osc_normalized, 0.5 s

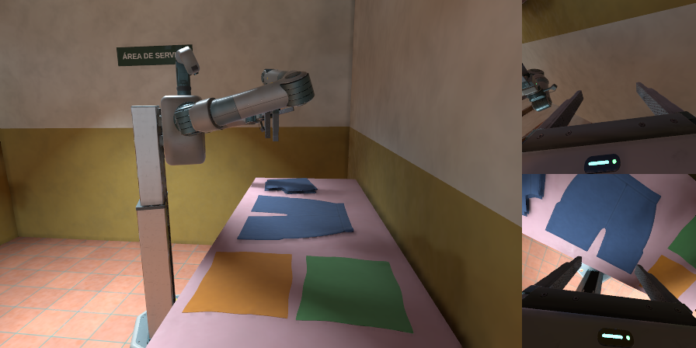R 425 -123 1214, 0 0 -100, 0 -100 0, 128. L 603 255 1326, 58 -78 21, 80 60 -1, 128. Base. Camera 54 -1541 1371, 21 95 -22, 97 -22 -2

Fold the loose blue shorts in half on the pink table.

[0.000, 0.000, 0.000, 0.000, 0.000, 0.000, -1.00, -0.547, -0.526, -0.548, 0.579, -0.604, -0.581, -1.00, 0.000, 0.000, 0.000]
